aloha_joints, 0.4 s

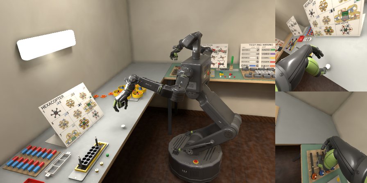R joints 93 86 -65 124 75 -92 54, 398 -392 1010, 1 0 -100, 94 -34 1, 11, tips 17 29 106, 18 65 108, 6 44 74, -10 40 66, -21 39 59. L joints 99 109 -82 99 61 -81 48, 296 682 954, 1 2 -100, -50 -87 -2, 42, tips 15 -18 124, 24 -75 125, 6 -75 125, -10 -40 66, -21 -39 59. Torso joints 318. Base. Camera -508 1590 1590, 54 -75 -39, -83 -56 -8
[1.720, 1.901, -1.433, 1.730, 1.062, -1.409, 0.839, 0.44, 0.015, -0.018, 0.124, 0.024, -0.075, 0.125, 0.006, -0.075, 0.125, -0.010, -0.040, 0.066, -0.021, -0.039, 0.059, 1.626, 1.505, -1.141, 2.166, 1.300, -1.600, 0.948, 0.11, 0.017, 0.029, 0.106, 0.018, 0.065, 0.108, 0.006, 0.044, 0.074, -0.010, 0.040, 0.066, -0.021, 0.039, 0.059, 0.318, 0.000, 0.000, 0.000]

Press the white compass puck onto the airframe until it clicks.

[1.699, 1.895, -1.609, 1.692, 0.917, -1.382, 1.176, 0.44, 0.015, -0.018, 0.124, 0.024, -0.075, 0.125, 0.006, -0.075, 0.125, -0.010, -0.040, 0.066, -0.021, -0.039, 0.059, 1.625, 1.505, -1.142, 2.167, 1.299, -1.598, 0.949, 0.11, 0.017, 0.029, 0.106, 0.017, 0.065, 0.108, 0.006, 0.044, 0.073, -0.010, 0.040, 0.066, -0.021, 0.039, 0.059, 0.318, 0.000, 0.000, 0.000]
